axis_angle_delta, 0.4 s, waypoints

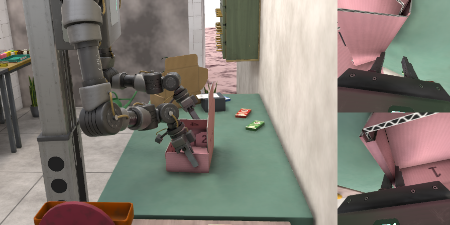R 397 -149 40, 45 -9 -89, 18 98 0, 9. L 433 126 96, 51 -14 -85, -8 98 -20, 46. Base. Camera 319 -1483 654, -1 95 -30, 100 -1 -4

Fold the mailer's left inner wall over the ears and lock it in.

right position: 0.0 0.0 -0.9; rotation: 0.07 0.98 0.21 2.1; gripper: 0.0
left position: -0.6 -3.3 -1.3; rotation: -0.61 -0.49 0.62 6.1; gripper: 5.9
